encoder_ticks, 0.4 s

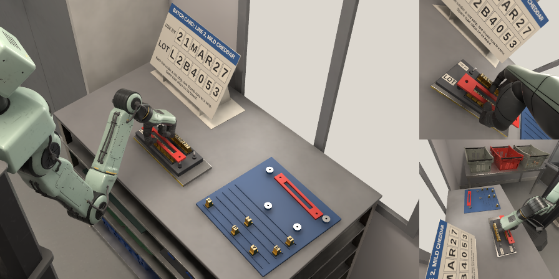R joints 0 13 117 -19 -103 15, 578 -50 860, -14 -7 -99, 89 -44 -10, 16, tips 22 32 129, 24 79 131, 8 54 76, -13 52 67. Torso joints 587. Camera -517 -743 2249, 62 28 -73, 42 -91 0
2044,2192,3381,1829,881,2220,16,22,32,129,24,79,131,8,54,76,-13,52,67,587

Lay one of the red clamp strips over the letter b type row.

2044,2186,3376,1827,889,2228,1,22,36,127,24,74,129,8,54,77,-13,52,67,587
